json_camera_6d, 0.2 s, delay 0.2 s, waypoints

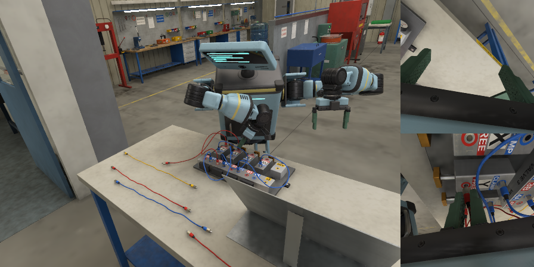R 202 58 1174, -38 70 60, -43 44 -79, 11. L 556 -32 1005, 7 96 27, 98 -2 -17, 110. Base. Camera 686, -10 -89 -45
{"right": {"position": [0.202, 0.058, 1.174], "rotation": [0.815, 0.563, -0.136, -0.435, 0.439, -0.787], "gripper": 0.011}, "left": {"position": [0.556, -0.032, 1.005], "rotation": [0.161, -0.279, 0.947, 0.985, -0.023, -0.174], "gripper": 0.110}, "base": [0.000, 0.000, 0.000]}

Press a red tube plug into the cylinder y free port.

{"right": {"position": [0.203, 0.075, 1.183], "rotation": [0.816, 0.562, -0.137, -0.434, 0.438, -0.787], "gripper": 0.000}, "left": {"position": [0.556, -0.032, 1.005], "rotation": [0.165, -0.286, 0.944, 0.984, -0.022, -0.179], "gripper": 0.110}, "base": [0.000, 0.000, 0.000]}
